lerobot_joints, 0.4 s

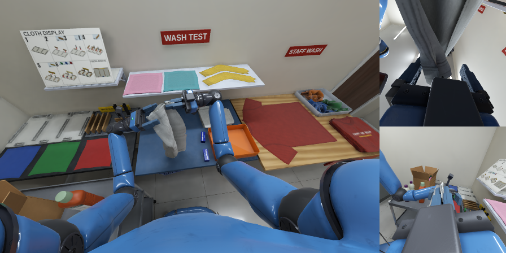R joints -5 30 96 96 -93 -74, 530 44 1310, -19 98 5, 93 16 34, 8. L joints 13 17 97 110 -90 114, 535 107 1258, 9 -95 31, 100 10 0, 94. Torso joints 771. Base. Head -6 52. Camera 106 -8 1690, 61 -7 -79, -11 -99 0
{"right_j1.pos": -4.7, "right_j2.pos": 30.5, "right_j3.pos": 95.7, "right_j4.pos": 96.2, "right_j5.pos": -93.4, "right_j6.pos": -73.6, "right_grip.pos": 9, "left_j1.pos": 13.3, "left_j2.pos": 16.6, "left_j3.pos": 96.5, "left_j4.pos": 109.7, "left_j5.pos": -89.7, "left_j6.pos": 114.4, "left_grip.pos": 100, "t1.pos": 771.0, "forward.pos": 0.0, "left.pos": 0.0, "turn_left.pos": 0.0, "pan.pos": -6.1, "tilt.pos": 51.9}

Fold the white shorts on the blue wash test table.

{"right_j1.pos": -4.8, "right_j2.pos": 30.4, "right_j3.pos": 95.7, "right_j4.pos": 96.4, "right_j5.pos": -93.3, "right_j6.pos": -73.7, "right_grip.pos": 6, "left_j1.pos": 13.6, "left_j2.pos": 16.4, "left_j3.pos": 97.2, "left_j4.pos": 109.4, "left_j5.pos": -90.1, "left_j6.pos": 114.8, "left_grip.pos": 87, "t1.pos": 771.1, "forward.pos": -0.1, "left.pos": -0.1, "turn_left.pos": 0.0, "pan.pos": -6.0, "tilt.pos": 52.0}
